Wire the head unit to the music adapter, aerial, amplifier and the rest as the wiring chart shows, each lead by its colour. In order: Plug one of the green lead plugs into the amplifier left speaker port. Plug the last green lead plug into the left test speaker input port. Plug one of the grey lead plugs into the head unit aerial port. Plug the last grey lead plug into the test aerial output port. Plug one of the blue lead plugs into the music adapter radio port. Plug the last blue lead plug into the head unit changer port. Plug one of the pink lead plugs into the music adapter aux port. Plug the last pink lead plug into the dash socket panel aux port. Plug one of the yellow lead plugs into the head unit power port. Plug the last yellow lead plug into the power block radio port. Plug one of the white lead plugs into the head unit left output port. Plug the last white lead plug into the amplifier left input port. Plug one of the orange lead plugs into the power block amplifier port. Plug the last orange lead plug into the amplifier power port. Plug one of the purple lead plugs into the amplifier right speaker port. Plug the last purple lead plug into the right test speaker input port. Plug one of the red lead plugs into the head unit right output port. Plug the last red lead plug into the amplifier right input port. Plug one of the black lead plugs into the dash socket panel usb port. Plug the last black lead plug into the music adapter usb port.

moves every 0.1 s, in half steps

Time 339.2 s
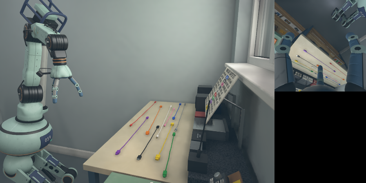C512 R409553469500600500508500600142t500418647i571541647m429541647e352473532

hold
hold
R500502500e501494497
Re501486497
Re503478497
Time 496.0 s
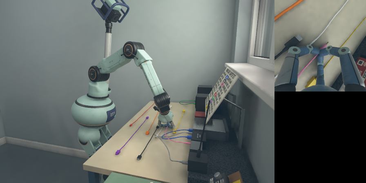C512 R546621536523582552596472502001t500490633i505503630m491505633e494500539

R501452497500502500500t500507496i494497497m509495493
R497440492500506500500t500506496i496497497m507495494
R493432476502518499500
R490434456502530499500
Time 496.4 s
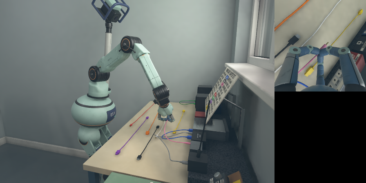C512 R546608533527582551596472495001t500490633i505503630m491505633e490491541

R484450425502540499500
R477472400503546498500
R475488387502552496500
R475498387502554496500
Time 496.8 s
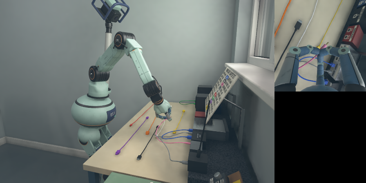C512 R542601513544581540588471463001t500490633i505503630m491505633e481486536

R476500388502556496500t500507495i494496496m509494493
R476500391501556497500i493496496m510494492
R476500391501556497500t500508495i493496495
R478500390501556497500
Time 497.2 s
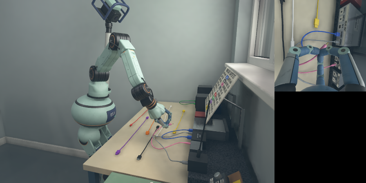C512 R538601488558579519564470429001t500490633i504503631m491506634e474488529

R478502390499556496500
R479502392498556497500
R479504392498554497500
R482506397498550497500
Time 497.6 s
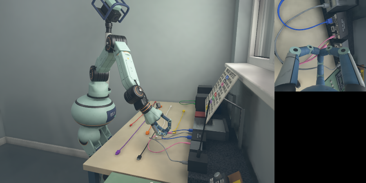C512 R534601466563578497534469411001t500491633i504503631m491506634e470492523

R492516409498542497500
R506524422496536498500
R524530446497528499500
R537532466497522499500
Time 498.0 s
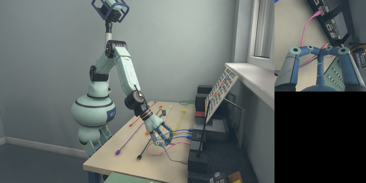C512 R534606445560577477503468405001t500491633i504503631m491506634e471500519

R542528480497512499500
R536522488
R520512494t500507495i494496496m509494493
Rt500506496i495497497m508495494
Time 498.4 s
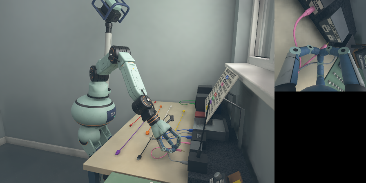C512 R540611442559576473498468405001t500491633i504503631m491506634e475506518

hold
hold
hold
R504500499
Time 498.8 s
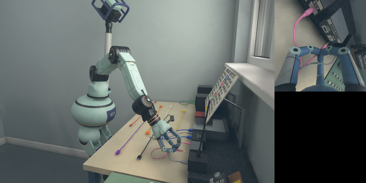C512 R541611441559576473498467405001t500491633i504503631m491506634e475506518

R506500498500496500500
R509502496500492500500
R509504496500492500500
R509504496500492500500
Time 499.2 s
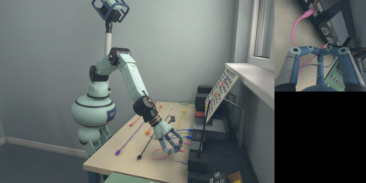C512 R543611441560576476503467405001t500491633i504503631m491506634e475509517

R509500496500492500500
R508502494499494498500
R507504496
R504504495
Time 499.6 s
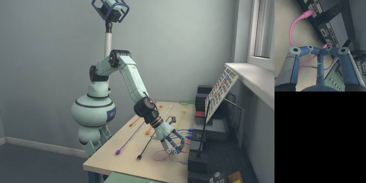C512 R544612440561576478506467406001t500491633i504503631m491506634e475512516

R504504495
hold
R503502498
R503504498
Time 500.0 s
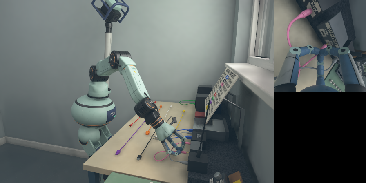C512 R545612439561576478506467406001t500491633i504503631m491506634e476513516

R502504496
R502502496
R505500497
R511498498
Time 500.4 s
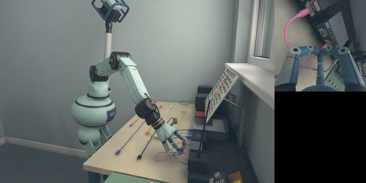C512 R546613439561576478506467406001t500491633i504503631m491506634e476514516

R513498498
R514498496t500507495i494496496m510494493
R514500496i493496495m510494492
R516500494500500500500t500508494m511494491
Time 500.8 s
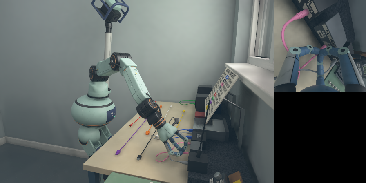C512 R548612438561576478506467406001t500490633i504502630m491505634e477515516

R517500496
R518502495
R522502493i494496496
R522504493
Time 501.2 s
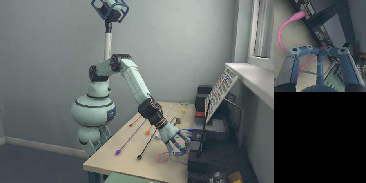C512 R549612437561576478506467406001t500489633i503502630m490504633e477517516

R523502494
R524502493
R503502501
hold
